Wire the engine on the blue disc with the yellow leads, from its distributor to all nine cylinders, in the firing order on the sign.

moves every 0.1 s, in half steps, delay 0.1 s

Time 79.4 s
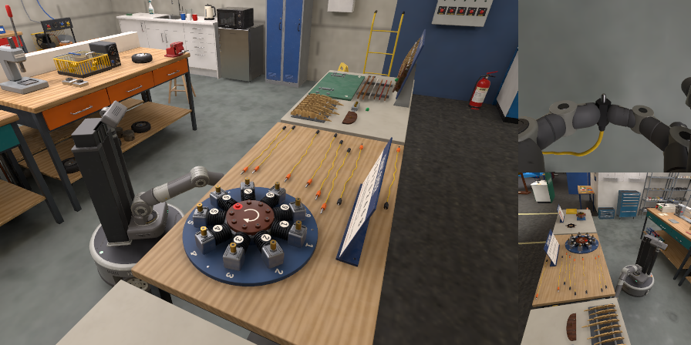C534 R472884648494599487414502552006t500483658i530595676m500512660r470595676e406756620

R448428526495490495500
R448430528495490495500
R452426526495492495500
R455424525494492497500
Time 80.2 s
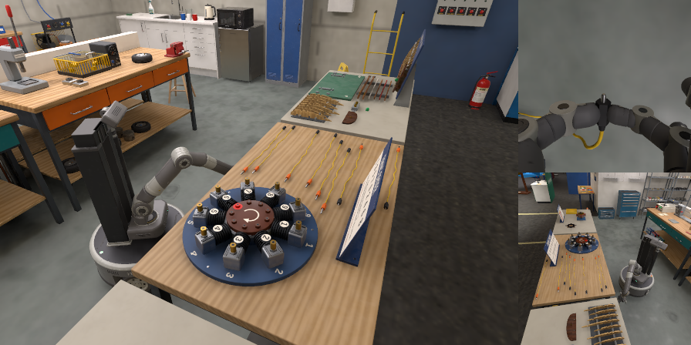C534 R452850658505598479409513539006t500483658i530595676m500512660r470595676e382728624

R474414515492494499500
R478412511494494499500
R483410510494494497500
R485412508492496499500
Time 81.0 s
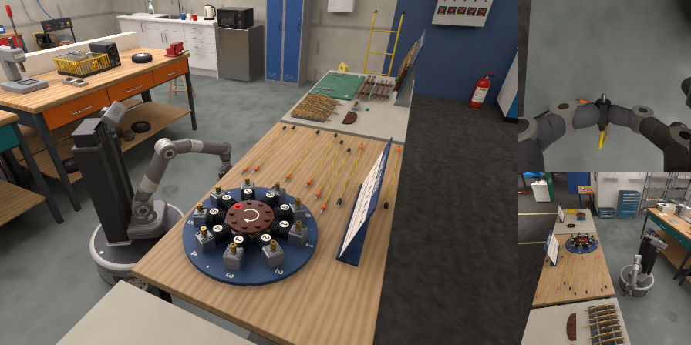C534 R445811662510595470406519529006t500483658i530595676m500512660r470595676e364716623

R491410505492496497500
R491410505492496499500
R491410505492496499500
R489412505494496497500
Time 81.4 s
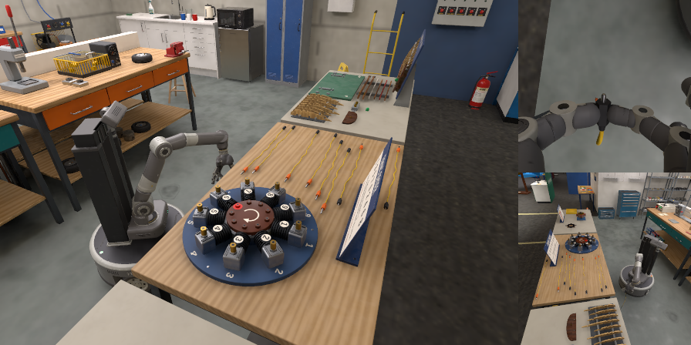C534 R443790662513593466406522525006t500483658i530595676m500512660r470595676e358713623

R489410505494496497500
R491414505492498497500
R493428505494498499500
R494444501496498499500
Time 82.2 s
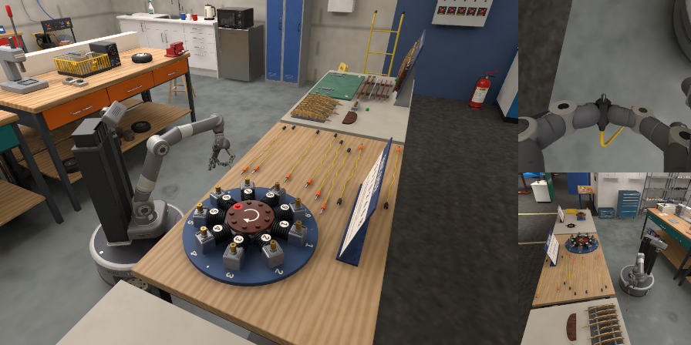C534 R440768664517591462405526520006t500483658i530595676m500512660r470595676e355712625

R500500500
hold
hold
hold
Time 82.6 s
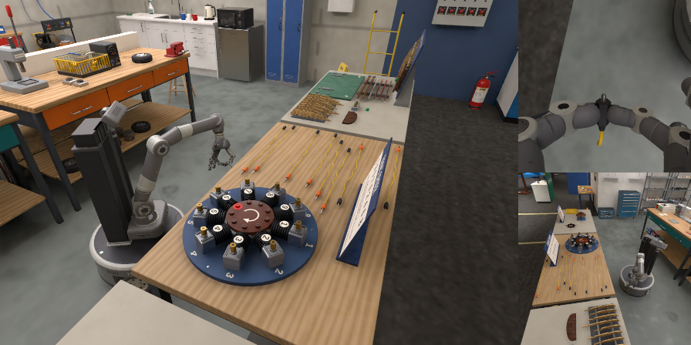C534 R440768664517591461405526520006t500483658i530595676m500512660r470595676e355712625

hold
hold
hold
hold
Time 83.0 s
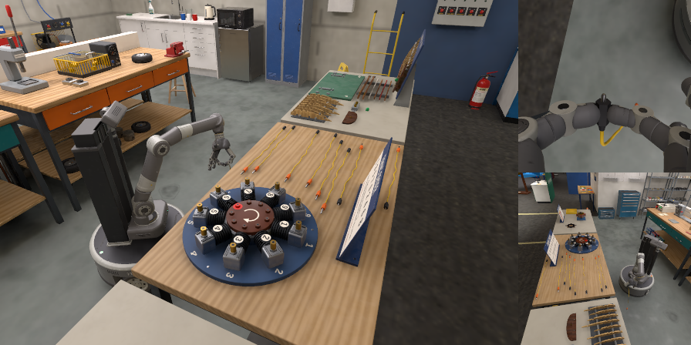C534 R440768664517591461405526520006t500483658i530595676m500512660r470595676e355712625

hold
R500496500
R500490500e500490498
R500482498e500480498
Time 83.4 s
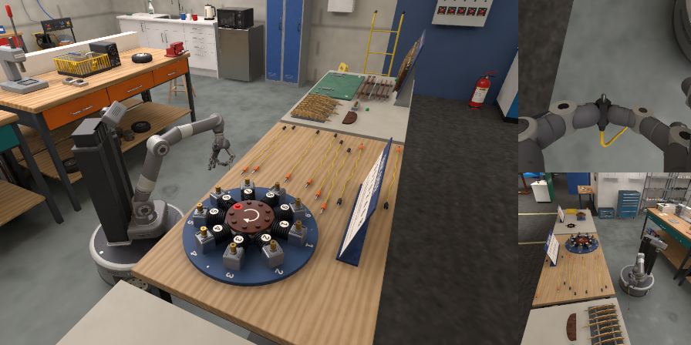C534 R440767664517591461405526520006t500483658i530595676m500512660r470595676e355712625

R500476498e500474500
R500472500e500470500
R500464500e500464500
R500458500e500460500
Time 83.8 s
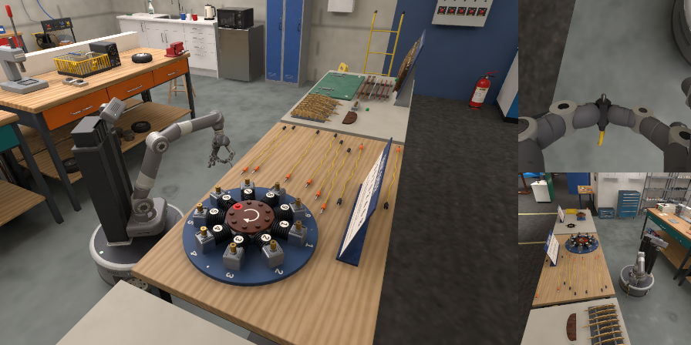C534 R440760664517591461405526520006t500483658i530595676m500512660r470595676e355705625

R500454500e500458500
R500450500e500458502
R500450500e500458502
R500456500e500458500
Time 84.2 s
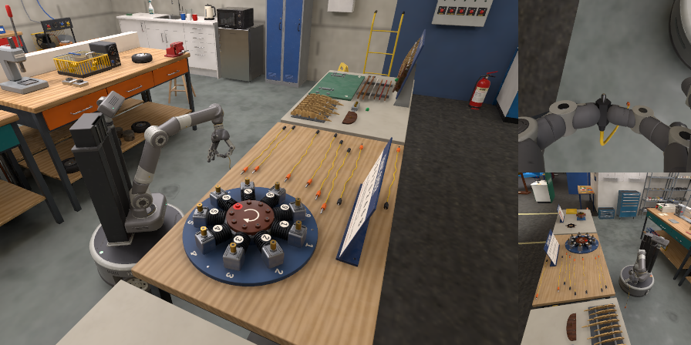C534 R440749664517591462405526520006t500483658i530595676m500512660r470595676e355696625

R500458500e500458500
R500458500e500458500
R500458500e500458500
R500460500e500458500
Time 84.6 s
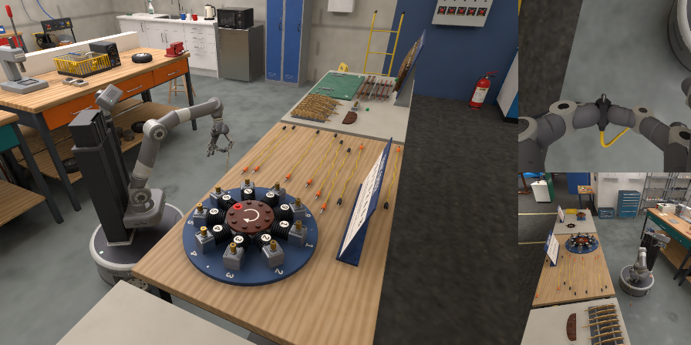C534 R440740664517591462405526520006t500483658i530595676m500512660r470595676e355686625

R500458500e500458500
R500456500e500458500
R500458500e500458500
R500458500e500458500
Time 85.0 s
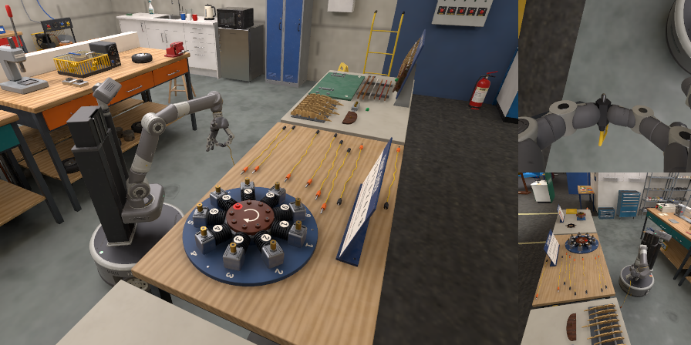C534 R440731664517591462405526520006t500483658i530595676m500512660r470595676e355677625

R500460500e500458498
R500458500e500458500
R500458500e498458500
R498456500e498458500
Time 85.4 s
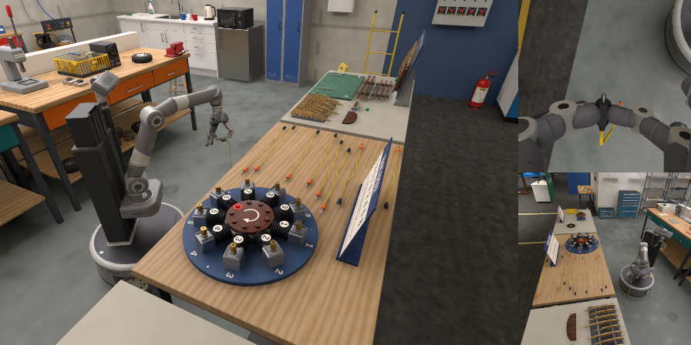C534 R440721664517591462405526520006t500483658i530595676m500512660r470595676e355668625

R500458500e500458500
R500456500e500458500
R500458500e500458500
R500460498e500458498
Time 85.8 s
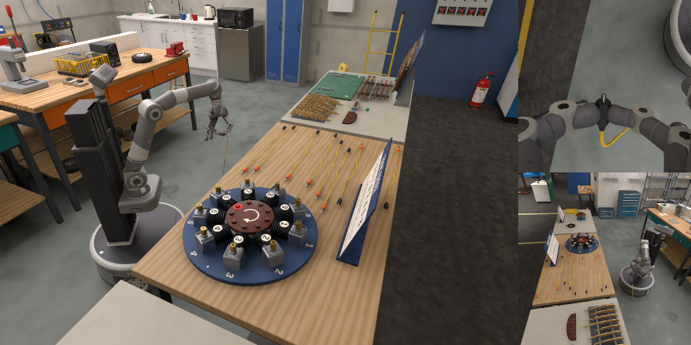C534 R440712664517591462405526520006t500483658i530595676m500512660r470595676e355658625

R500460500e500458500
R500456500e500458500
R500458500e500458500
R500458498e500458500
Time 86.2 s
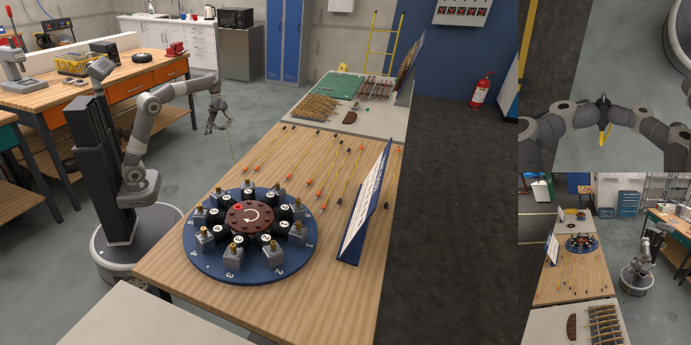C534 R440703664517591461405526520006t500483658i530595676m500512660r470595676e355649625

R500458500e500458500
R500456500e500458500
R500460500e500458500
R500458500e500458500
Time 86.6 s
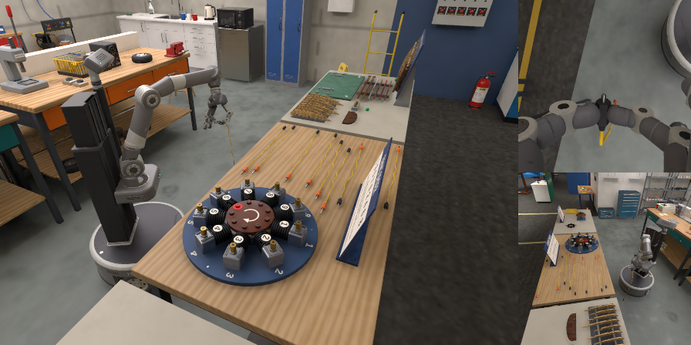C534 R440693664517591461405526520006t500483658i530595676m500512660r470595676e355640625

R500458500e500458500
R500458500e500458500
R500460500e498458500
R500458500e498458500
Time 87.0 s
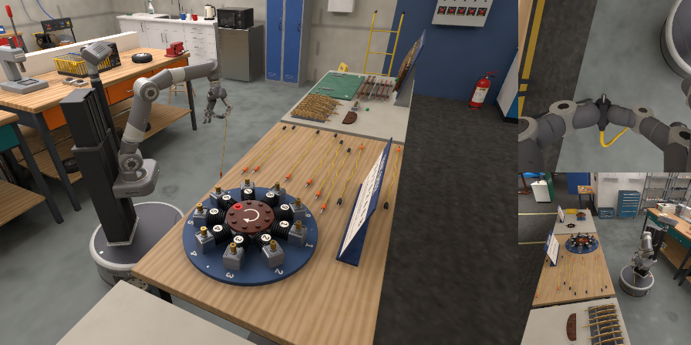C534 R440684664517591462405526520006t500483658i530595676m500512660r470595676e355630625

R500456500e500458498
R500456500e500458498
R500460500e498458500
R498464500e498458500
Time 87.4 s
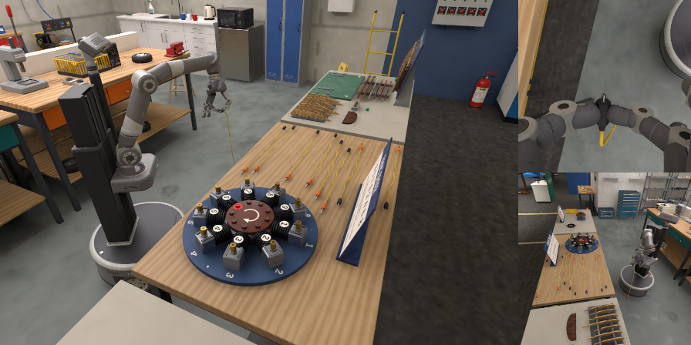C534 R440675664517591462405526520006t500483658i530595676m500512660r470595676e355621625

R500470500e498458498
R500476498e500468498
R500482500e500480498
R500488500e500490500
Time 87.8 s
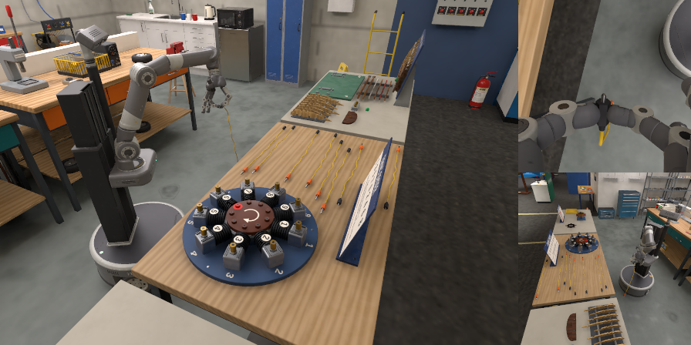C534 R440670664517591461405526520006t500483658i530595676m500512660r470595676e355614625

hold
hold
hold
hold
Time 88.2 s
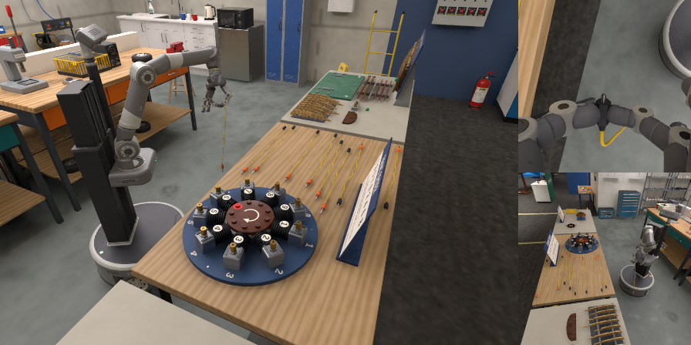C534 R440669664517591461405526520006t500483658i530595676m500512660r470595676e355613625

R500496500
R500492500
R500488500e498486500
R500480500e498476500
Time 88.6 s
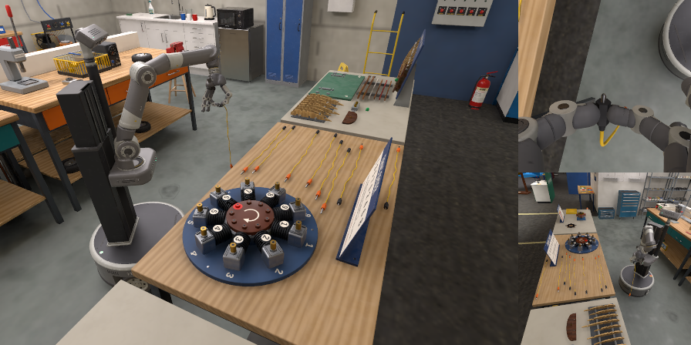C534 R440668664517591461405526520006t500483658i530595676m500512660r470595676e355612625

R498474500e500472498
R498470500e500470498
R500462498e500464500
R500456498e500460500
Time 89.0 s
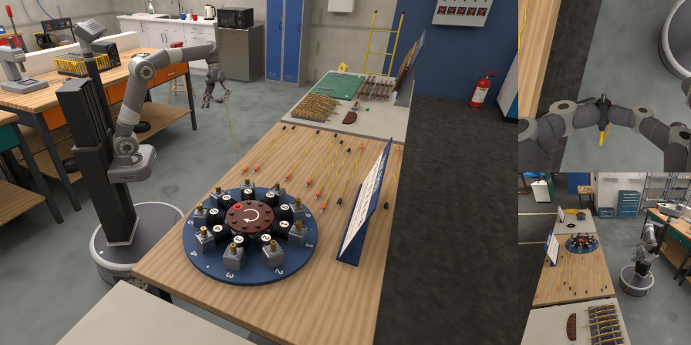C534 R440661664517591461405526520006t500483658i530595676m500512660r470595676e355605625

R500452500e500460500
R500452500e500460502
R500454500e500460502
R500456500e500460500
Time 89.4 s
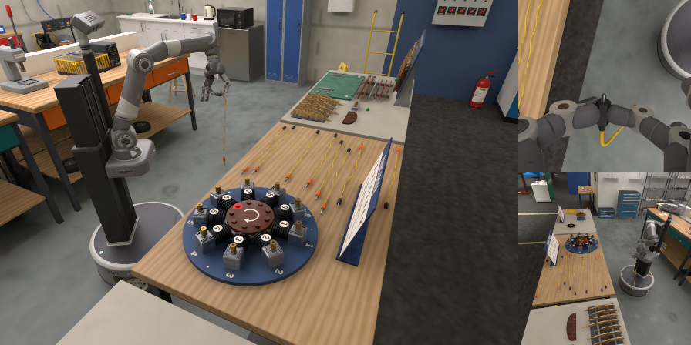C534 R440650664517591462405526520006t500483658i530595676m500512660r470595676e355596625

R500460500e500460500
R500460500e500460500
R500460500e500460500
R500462500e500460500
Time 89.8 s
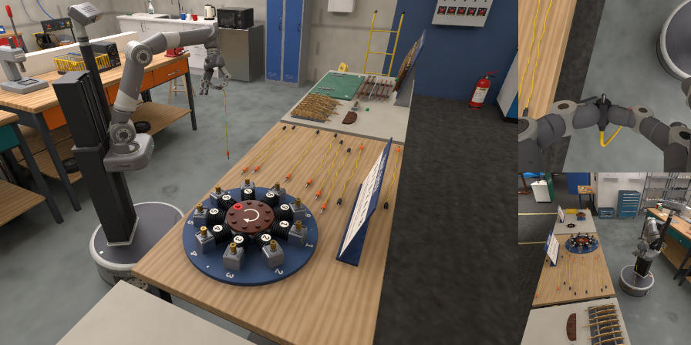C534 R440641664517591461405526520006t500483658i530595676m500512660r470595676e355588625

R500460500e500460500
R500456500e500460500
R500458500e500460500
R500462500e500460500
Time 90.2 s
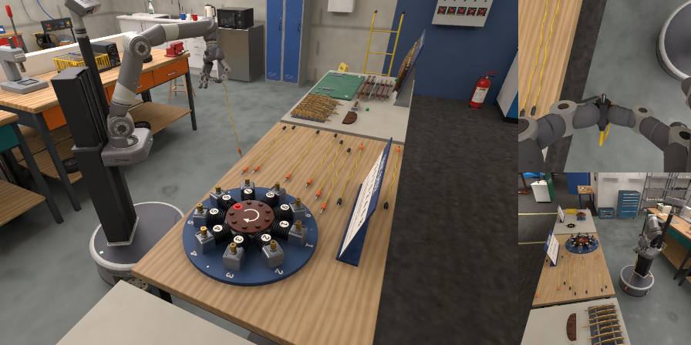C534 R440632664517591462405526520006t500483658i530595676m500512660r470595676e355579625

R500460500e500460500
R500458500e500460500
R500460500e500460500
R500462500e500460498
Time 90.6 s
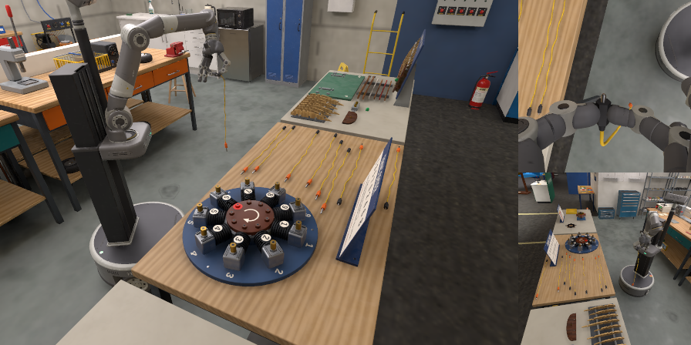C534 R440623664517591462405526520006t500483658i530595676m500512660r470595676e355570625

R500462498e498460498
R500460498e498460500
R498460500e498460500
R500460500e500460500
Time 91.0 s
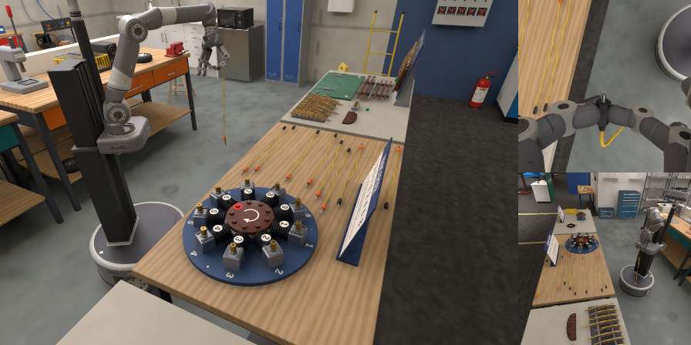C534 R440615664517591462405526520006t500483658i530595676m500512660r470595676e355561625

R500458500e500460500
R500458500e500460500
R500462500e500460500
R500460500e500460500
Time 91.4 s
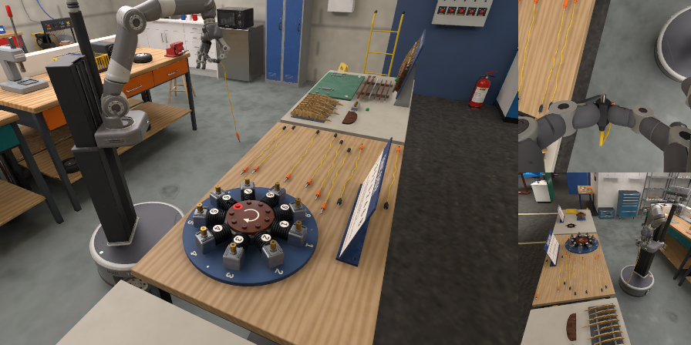C534 R440606664517591462405526520006t500483658i530595676m500512660r470595676e355552625

R500460500e500460500
R500458500e500460500
R500458500e500460500
R500458500e500460500
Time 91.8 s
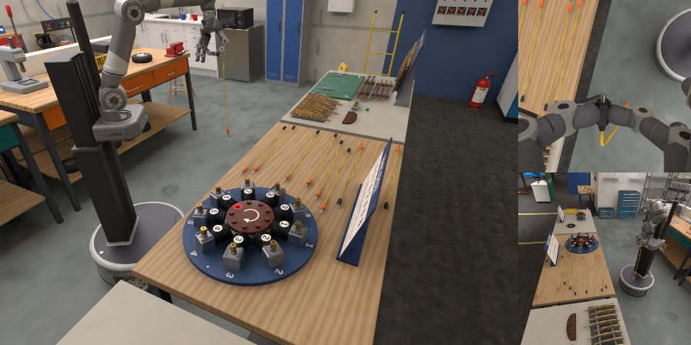C534 R440597664517591462405526520006t500483658i530595676m500512660r470595676e355543625

R500460498e500460500
R500462498e498460498
R498460500e500460500
R498460500e500460500
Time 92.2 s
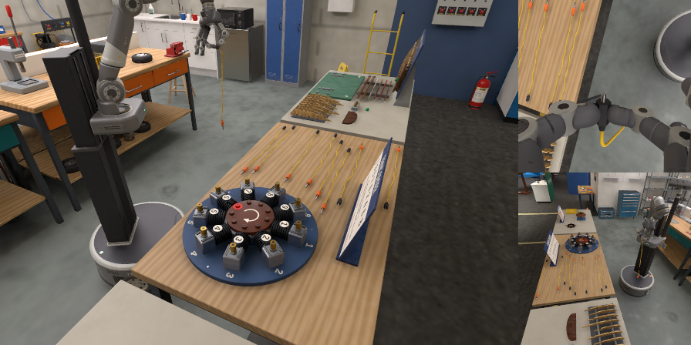C534 R440588664517591461405526520006t500483658i530595676m500512660r470595676e355534625

R500460500e500460500
R500460500e500460500
R500460500e500460500
R500460500e500460500
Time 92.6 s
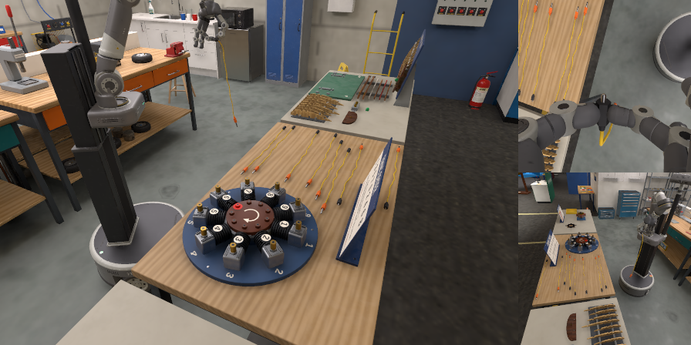C534 R440579664517591461405526520006t500483658i530595676m500512660r470595676e355525625

R500462500e500460500
R500466500e500460498
R500474500e500462498
R500480498e498472500
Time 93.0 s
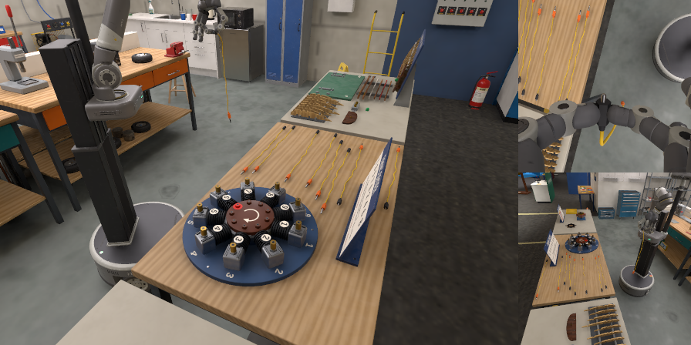C534 R440572664517591461405526520006t500483658i530595676m500512660r470595676e355516625

R500486498e498484500
R500492500
hold
hold
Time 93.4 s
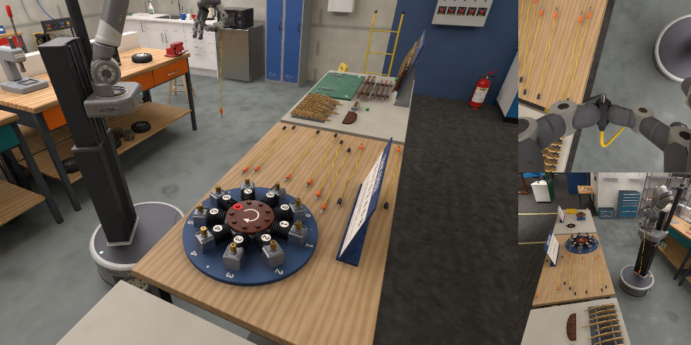C534 R440570664517591461405526520006t500483658i530595676m500512660r470595676e355515625

hold
hold
hold
hold
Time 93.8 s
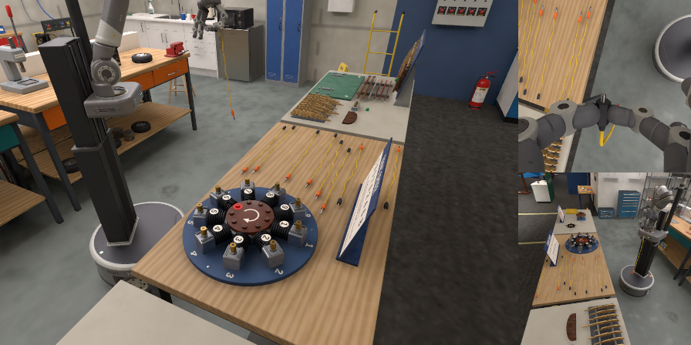C534 R440570664517591461405526520006t500483658i530595676m500512660r470595676e355515625

hold
hold
hold
hold
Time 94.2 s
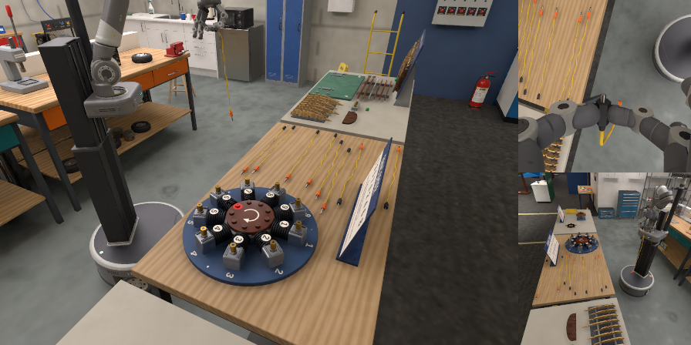C534 R440570664517591461405526520006t500483658i530595676m500512660r470595676e355515625

hold
hold
B505500496
B516500489
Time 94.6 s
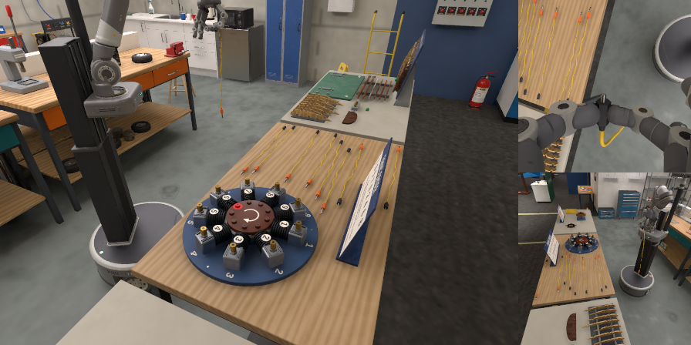C534 R440570663517591461406526520006t500483658i530595676m500512660r470595676e356515625

B529500481
B541499473
B550498466
R502500496 B557498463
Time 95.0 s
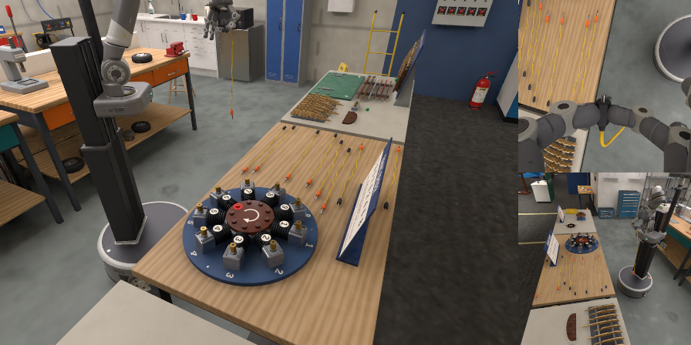C534 R462570654514591460408526528006t500483658i530595676m500512660r470595676e374515622

B560498463
B561498461
B559498461
R500498498 B554498465
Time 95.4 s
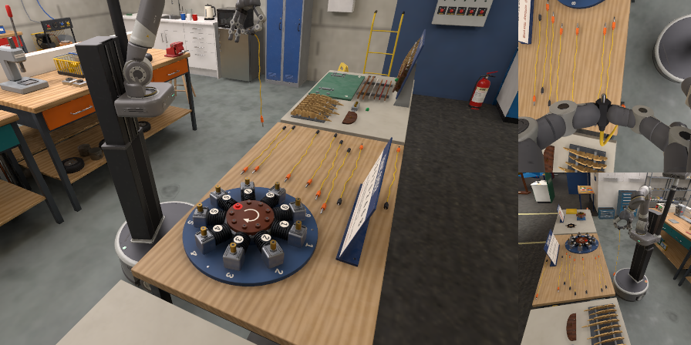C534 R494570636508591459411526539006t500483658i530595676m500512660r470595676e402514616

B546499471
B536499478
B524499484
R494498503 B511500492
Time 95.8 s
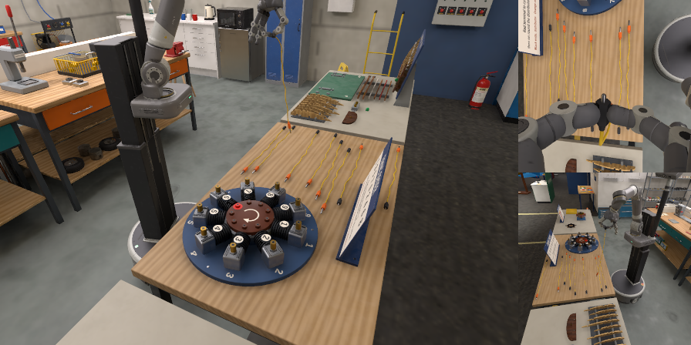C534 R513570623505591459415525545006t500483658i530595676m500512660r470595676e420515610

B507500499
B515500500
B528500499
B541500499
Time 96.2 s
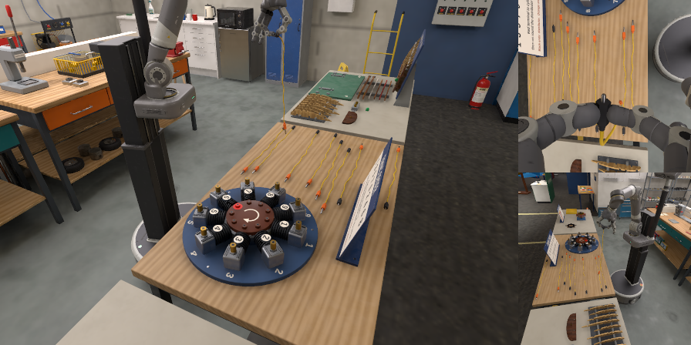C534 R518570623506591458415526545006t500483658i530595676m500512660r470595676e426514609

R508502497 B551500498
B557500498
B560500498
B561499497
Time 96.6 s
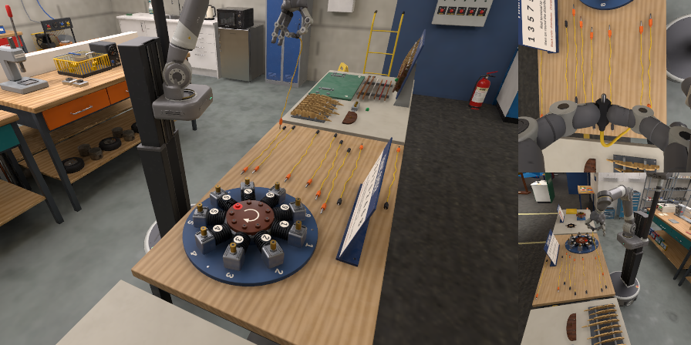C534 R543570618505591458415526546006t500483658i530595676m500512660r470595676e451514604

B558499497
B553500499
B545500501
B535500499
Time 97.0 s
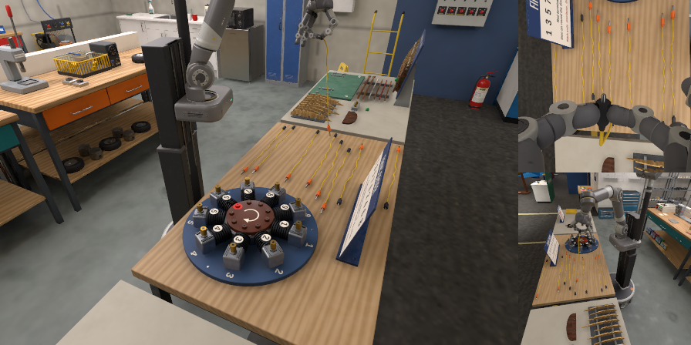C534 R567570613505591458415526547006t500483658i530595676m500512660r470595676e474515600

B523500499
B510500499
hold
hold
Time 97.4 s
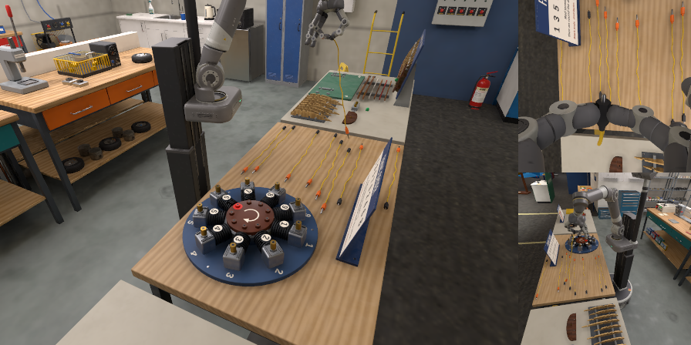C534 R573570611504591458415526547006t500483658i530595676m500512660r470595676e480515599

hold
hold
hold
hold
